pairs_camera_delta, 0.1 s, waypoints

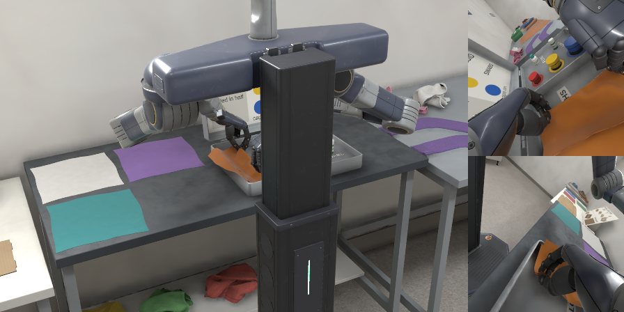R 97 43 1847, 2 89 45, -90 21 -37, 0, tips 16 40 123, 24 55 125, 6 53 125, -10 44 56, -22 42 51. L 8 -25 1992, 4 89 45, -90 22 -36, 0, tips 17 -53 119, 24 -67 125, 6 -65 124, -10 -43 56, -22 -41 51. Base. Camera 924, -3 -89 -45

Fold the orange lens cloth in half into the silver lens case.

R: position x=+7 y=+3 z=+5 rotation rx=-0.2 ry=+0.0 rz=-0.4 thumb thumb_x=+1 thumb_y=+17 thumb_z=-7 index index_x=-2 index_y=-8 index_z=-3 middle middle_x=-1 middle_y=-8 middle_z=-4 ring ring_x=+0 ring_y=+0 ring_z=+0 little little_x=+1 little_y=-2 little_z=+1 | L: position x=+7 y=+3 z=+5 rotation rx=-0.1 ry=+0.0 rz=-0.1 thumb thumb_x=+0 thumb_y=-5 thumb_z=-2 index index_x=-1 index_y=+7 index_z=-2 middle middle_x=+0 middle_y=+5 middle_z=-2 ring ring_x=+0 ring_y=+0 ring_z=+0 little little_x=+1 little_y=+1 little_z=+1 | base forward=+0 left=+0 turn_left=+0.0
